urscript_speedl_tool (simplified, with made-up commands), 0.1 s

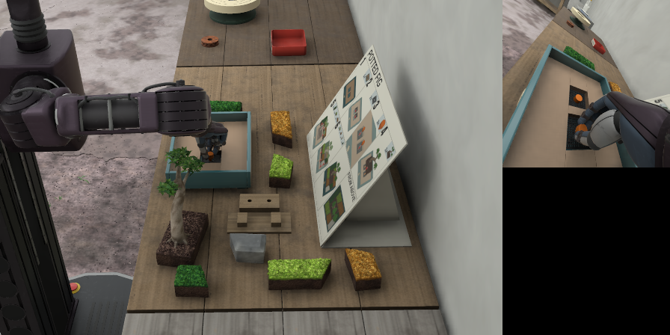R -123 914 1304, 0 100 0, 51 0 86, 10, tips 13 28 105, 20 49 105, 5 51 106, -8 36 47, -18 35 42. Base. Camera 957, -1 59 80, 100 2 0

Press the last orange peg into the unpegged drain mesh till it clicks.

speedl(in_tool([-0.006, -0.001, 0.022, 0.00, 0.00, 0.00]), a=5)
rq_move(255)
set_thumb([0.000, 0.000, 0.000])
set_index([0.000, 0.000, 0.000])
set_middle([0.000, 0.000, 0.000])
set_ring([0.000, 0.000, 0.000])
set_little([0.000, 0.000, 0.000])
set_base([0.000, 0.000, 0.00])
